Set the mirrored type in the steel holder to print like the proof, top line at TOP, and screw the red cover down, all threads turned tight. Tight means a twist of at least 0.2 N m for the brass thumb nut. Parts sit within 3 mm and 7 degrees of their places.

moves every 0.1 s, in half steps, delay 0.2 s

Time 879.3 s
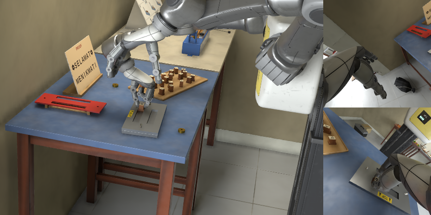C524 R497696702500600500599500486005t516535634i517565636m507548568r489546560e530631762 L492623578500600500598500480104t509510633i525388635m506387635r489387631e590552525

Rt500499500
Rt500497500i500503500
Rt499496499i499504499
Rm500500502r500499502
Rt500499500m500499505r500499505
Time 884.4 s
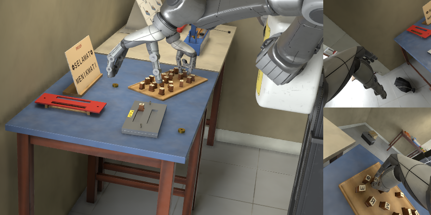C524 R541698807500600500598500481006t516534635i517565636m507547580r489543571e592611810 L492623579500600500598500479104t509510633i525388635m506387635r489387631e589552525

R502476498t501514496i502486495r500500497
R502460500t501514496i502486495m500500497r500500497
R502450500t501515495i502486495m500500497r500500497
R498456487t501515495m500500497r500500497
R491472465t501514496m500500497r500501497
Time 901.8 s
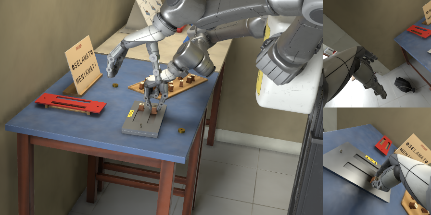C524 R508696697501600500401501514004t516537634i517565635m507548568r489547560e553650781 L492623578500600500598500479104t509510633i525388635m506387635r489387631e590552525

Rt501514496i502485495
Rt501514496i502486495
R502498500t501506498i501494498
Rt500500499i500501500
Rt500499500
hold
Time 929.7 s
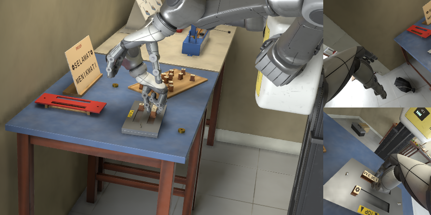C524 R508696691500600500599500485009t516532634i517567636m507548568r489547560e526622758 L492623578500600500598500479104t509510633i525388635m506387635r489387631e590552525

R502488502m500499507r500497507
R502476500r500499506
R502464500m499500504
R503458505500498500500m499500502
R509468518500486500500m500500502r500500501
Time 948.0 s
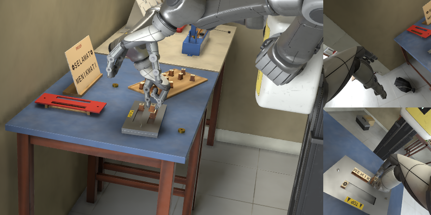C524 R507688683486599502598514488004t516536634i517563636m507549567r489547560e523615754 L492623578500600500598500480104t509510633i525388635m506387635r489387631e590552525

Rt501515495
R504500501500502500500t501515495
R504508501t501517495i502483494
R502518500500504500500t501517494
R502522500t501517494
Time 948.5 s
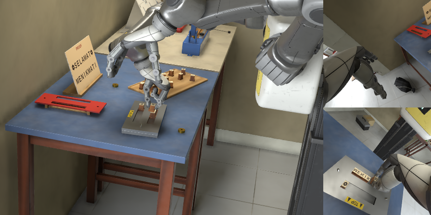C524 R507688683486599502598514487004t516536634i518563635m507549567r489547560e523615754 L492623578500600500598500479104t509510633i525388635m506387635r489387631e590552525

R504522503t501517494i503482493
R505516503t501517494
R506510501t501516495
R508508502t501517495
R506508501t501517494
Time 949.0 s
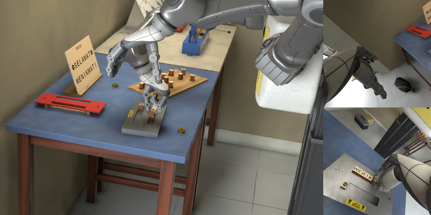C524 R507694683486599502598514485004t516536634i517563635m507549567r489547560e524618754 L492623578500600500598500479104t509510633i525388635m506387635r489387631e590552525

R501506504497500493500t501517494
R497504505497500485500t501517494i503483494
R495504505498500481500t501517495
R495504503497500483500t501517494
R500504502498500489500t501517494
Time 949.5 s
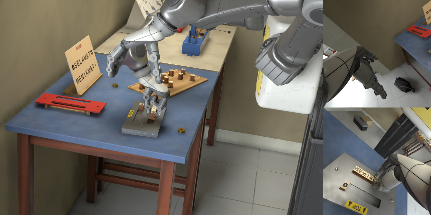C524 R507696683493600501599507485004t516536634i517563635m507549567r489547560e523621752 L492623578500600500598500480104t509510633i525388635m506387635r489387631e590552525

R502500502t501516495
Rt501516495
Rt501516495i503483494
Rt501512497i502487496
Rt500504499i500496499
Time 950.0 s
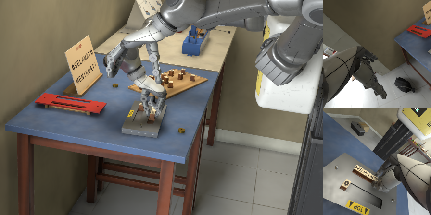C524 R507696683500600500599500485004t516536634i517564636m507549567r489547560e523623751 L492623578500600500598500480104t509510633i525388635m506387635r489387631e590552525

Rt500500499i499500500
Rt500499500i500501500
hold
Rt500499500i500501500
Rt500498500i500503500
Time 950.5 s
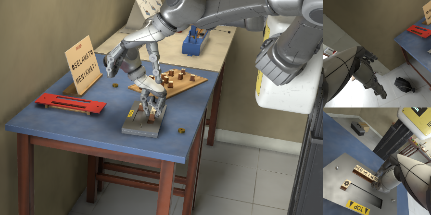C524 R507696683500600500599500485007t516534634i517566636m507549567r489547560e523623751 L492623578500600500598500479104t509510633i525388635m506387635r489387631e590552525

Ri500503499
Ri500503500m500500502r500499502
Ri499502500m500499505r500498506
Rm500497506r500497507
R502488502m499499507r500498507
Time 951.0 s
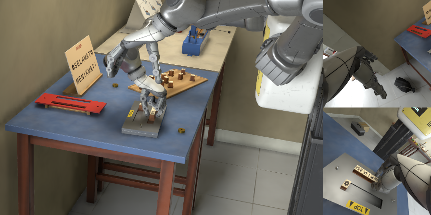C524 R507696683500600500599500485011t516532634i517569636m507548570r489546563e523623751 L492623578500600500598500479104t509510633i525388635m506387635r489387631e590552525

R502476502r500499505
R502462500m500500503
R503458505m500500502
R502468523500496500500m500500502r500500501
R499482547500490498500m500500502
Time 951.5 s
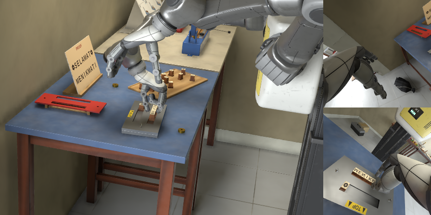C524 R507690683500600500599500485010t515532634i516570636m507546577r489543571e523619753 L492623578500600500598500480104t509510633i525388635m506387635r489387631e590552525

R497490575500484500500m500500502
R496492599500478500500m500501502
R494492619500474500500
R494492629502472500500
R493494635502472500500
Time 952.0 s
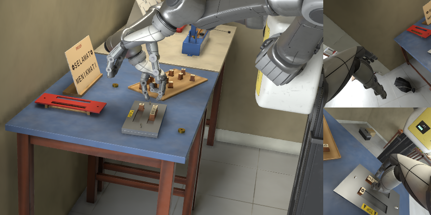C524 R505687704500600499600500501011t515532634i516570636m507547580r489543571e529614764 L492623578500600500598500479104t509510633i525388635m506387635r489387631e590552525

R493496637502470500500
R493498637502470498500
R493500635502470498500e534474542
R493504635502472500500e530460533
R494506633502472500500e533456531
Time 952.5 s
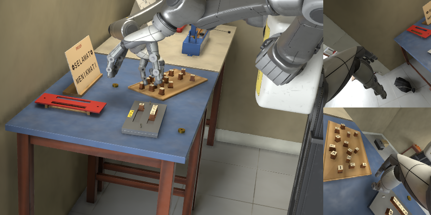C524 R503686739500600499596500527011t515532634i516570636m507547580r489543571e539608779 L492623578500600500598500480104t509510633i525388635m506387635r489387631e590552525

R493506627502472500500
R493506615502474500500
R496508591502480502500
R497506565502486502500
R497504536502492500500
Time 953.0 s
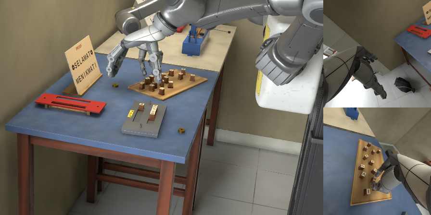C524 R501688770500600499588500548011t515532634i516570636m507547580r489543571e548601787 L492623579500600500598500479104t509510633i525388635m506387635r489387631e590552525

R498500518502496500500
hold
hold
hold
hold
hold
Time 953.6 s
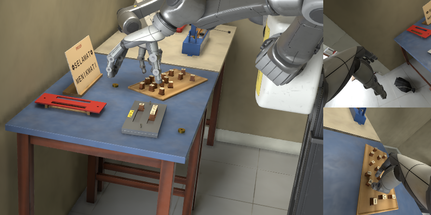C524 R500689775500600500586500551011t515532634i516570636m507547580r489543571e549601788 L492623579500600500598500479104t509510633i525388635m506387635r489387631e590552525

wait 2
R504516501
R504532503
R505540503
R504538503
R504526501
R502514498
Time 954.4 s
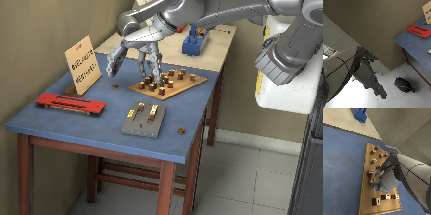C524 R501695775500600500586500551011t515532634i516570636m507547580r489543571e548606787 L492623579500600500598500480104t509510633i525388635m506387635r489387631e590552525

hold
hold
hold
Rt500503500i500495499
Rt501504501i501493500
R500498500t501504500
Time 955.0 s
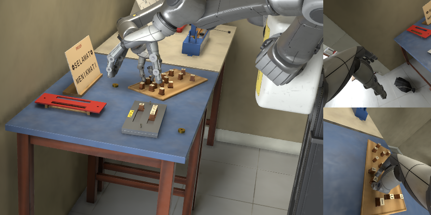C524 R501698775500600500586500551011t515532634i516570636m507547580r489543571e547607787 L492623579500600500598500480104t509510633i525388635m506387635r489387631e590552525

Rt501504500
Rt501507498i501494498m500500499r500500499
Rt501513496i502488495m500500496r500500497
R502490500t501514495i502486494
R502476500t501514496i502486495m500500497r500500497
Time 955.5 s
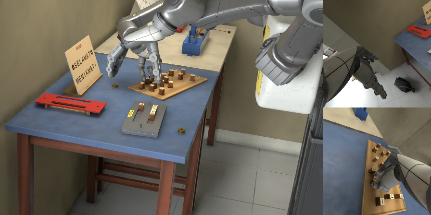C524 R500698775500600500586500551004t516536634i517565636m507547579r489544571e547607787 L492623579500600500598500480104t509510633i525388635m506387635r489387631e590552525

R502460500t502517494i503483494m500500497r500500497
R504452501t502518494i503482494m500500497r500500497
R504456491500490500500t502519494m500500497r500500497
R504474470500478498500t502518494m500500497r500501497
R505486444500460498500t502518494m500500497r500501497
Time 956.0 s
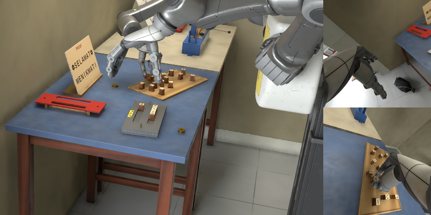C524 R501690775500600500586500552003t516536634i517564635m507548574r489544566e549601788 L492623579500600500598500480104t509510633i525388635m506387635r489387631e590552525

R506490422499442496500t502517495i503483494m500500497r500501497
R506488401499428496500t502516495i503484494m500500497r500501498e466474465
R506488387497418495500t501515495i502485494m500501497e462472458
R508488379497412495500t501514496i502486495r500502499e457476451
R510490380495412495500t501514496e459480449
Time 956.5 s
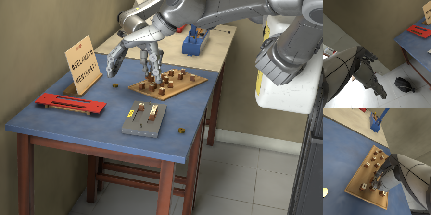C524 R502686756503600500551499586004t516536634i517564635m507548569r489545561e542595781 L492623579500600500598500480104t509510633i525388635m506387635r489387631e590552525

R508494379493412496500t501514495
R508496381493410496500t501515495
R508498379493410496500t501515495
R510500380491412496500t501516495i502485495
R510502382491412496500t502516495i503484494
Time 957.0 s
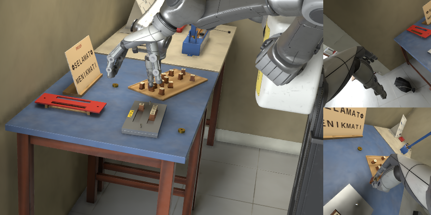C524 R503685724507600499471503596004t516536634i517564635m507549568r489547560e532591767 L492623578500600500598500479104t509510633i525388635m506387635r489387631e590552525

R508506381489412496500t502516495
R507508385488416498500t502516495
R507508395488422498500t501516495e482498466
R508506412488434498500t501516495
R505506434490450498500t501517495
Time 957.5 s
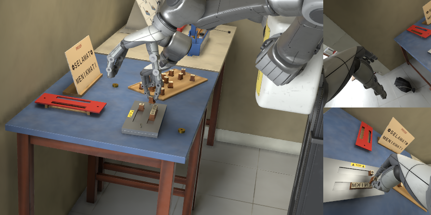C524 R506686693512599500412511546004t516536634i518564635m507549568r489547560e525590754 L492623578500600500598500480104t509510633i525388635m506387635r489387631e590552525

R502506458492468498500t502517495
R500502480494484499500t502517495
R501500494496494499500t502516495
Rt502515495i502485495
hold
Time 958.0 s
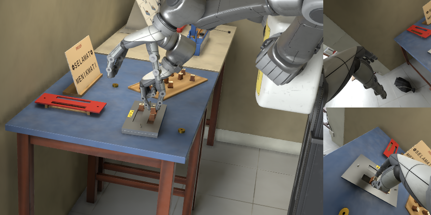C524 R506688679514599499402514513004t516536634i518564635m507549568r489547560e524590752 L492623578500600500598500480104t509510633i525388635m506387635r489387631e590552525

Rt502515495i502486495
Rt502514496
hold
Rt502513496i502486495
Rt502513496
